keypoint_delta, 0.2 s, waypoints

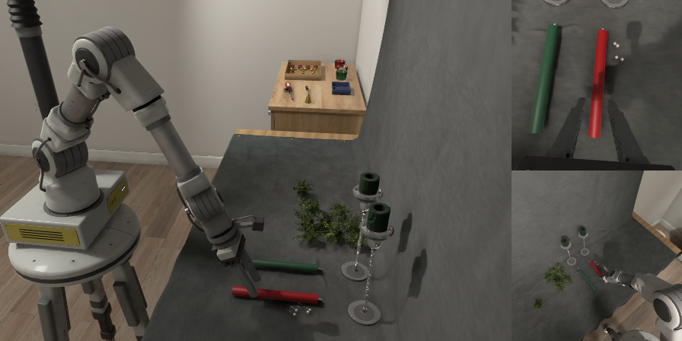R -9 691 679, 41 91 -6, -14 0 -99, 36. Camera 729, 0 50 87, 100 1 0

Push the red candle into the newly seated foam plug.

R508517498500500500500500500
